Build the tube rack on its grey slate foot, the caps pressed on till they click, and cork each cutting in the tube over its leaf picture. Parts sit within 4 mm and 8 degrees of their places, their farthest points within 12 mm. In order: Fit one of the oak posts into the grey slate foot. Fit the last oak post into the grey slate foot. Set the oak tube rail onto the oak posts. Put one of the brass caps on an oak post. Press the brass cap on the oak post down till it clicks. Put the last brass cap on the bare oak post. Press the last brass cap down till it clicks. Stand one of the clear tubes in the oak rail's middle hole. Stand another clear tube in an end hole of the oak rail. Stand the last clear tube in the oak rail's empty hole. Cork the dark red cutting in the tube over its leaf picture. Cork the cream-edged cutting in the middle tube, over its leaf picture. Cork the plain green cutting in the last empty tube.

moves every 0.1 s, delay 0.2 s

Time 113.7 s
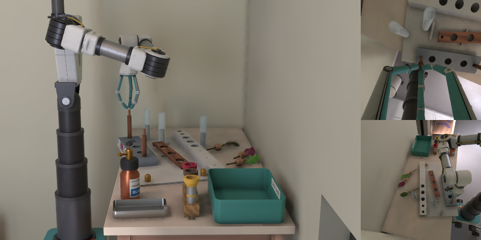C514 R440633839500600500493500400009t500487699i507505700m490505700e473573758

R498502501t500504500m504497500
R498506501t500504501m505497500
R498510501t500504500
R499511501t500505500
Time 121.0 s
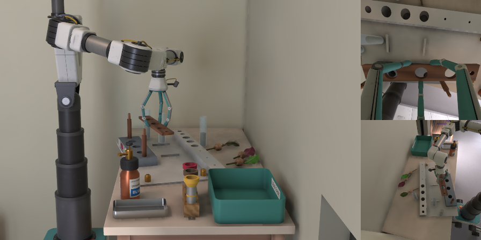C514 R473641800498600498484498401064t500462699i532517699m464521700e459561715

R457488514501503499500
R466499511501502499500
R477507508501501500500
R488509505
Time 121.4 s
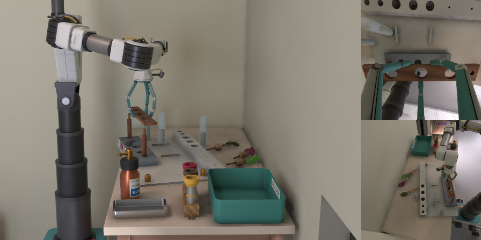C514 R457634804500600499479499402064t500462699i532517699m464521700e461559716

hold
R498502501
hold
hold
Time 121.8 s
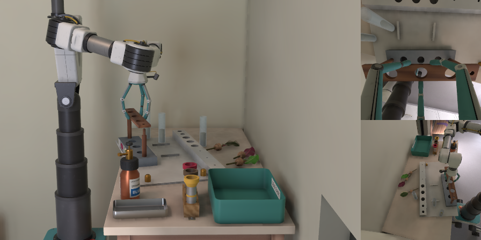C514 R453637805500600500479500402064t500462699i532517699m464521700e461562718

R499500502500500501500i491498498
R500502503
R500504503499500501500
R500506502i491496499
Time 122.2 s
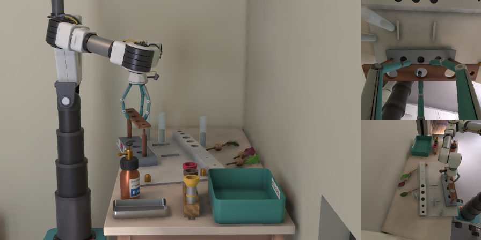C514 R453637805499600500479500402064t500462699i532517699m464521700e461562718

R499506501
R499507501
R499506501
R499506501
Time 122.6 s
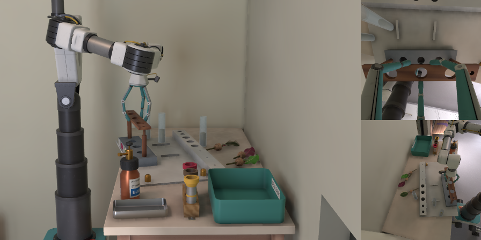C514 R453639806498600499479499402064t500462699i532516699m464521700e462563719

hold
hold
hold
hold
